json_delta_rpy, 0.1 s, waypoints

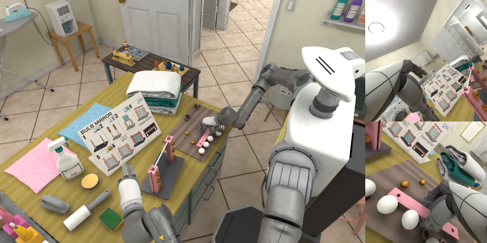R 507 -216 23, 0 0 -100, 100 -2 0, 25, tips 15 28 134, 26 69 135, 7 70 135, -11 44 70. L 541 383 332, 50 -41 -77, -60 48 -64, 104, tips 9 10 133, 26 -112 135, 6 -113 135, -11 -43 71. Base. Camera 157 669 1120, 35 -60 -72, -87 -50 -1

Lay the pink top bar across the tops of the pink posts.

{"right": {"position": {"x": 0.0, "y": 0.0, "z": 10.0}, "rotation": {"roll": 0.5, "pitch": 0.1, "yaw": -0.1}, "grip": 0.09, "thumb": {"thumb_x": 5.0, "thumb_y": 44.0, "thumb_z": -20.0}, "index": {"index_x": -3.0, "index_y": -22.0, "index_z": -9.0}, "middle": {"middle_x": -1.0, "middle_y": -19.0, "middle_z": -10.0}, "ring": {"ring_x": 0.0, "ring_y": 0.0, "ring_z": -2.2}}, "left": {"position": {"x": 0.5, "y": 0.4, "z": -0.3}, "rotation": {"roll": 0.4, "pitch": -0.1, "yaw": 0.2}, "thumb": {"thumb_x": 0.0, "thumb_y": -0.2, "thumb_z": 0.1}, "index": {"index_x": -1.0, "index_y": 0.0, "index_z": 0.0}, "middle": {"middle_x": 0.0, "middle_y": 0.1, "middle_z": 0.0}, "ring": {"ring_x": 0.0, "ring_y": 0.0, "ring_z": -0.1}}, "base": {"forward": -0.3, "left": 0.7, "turn_left": 0.0}}
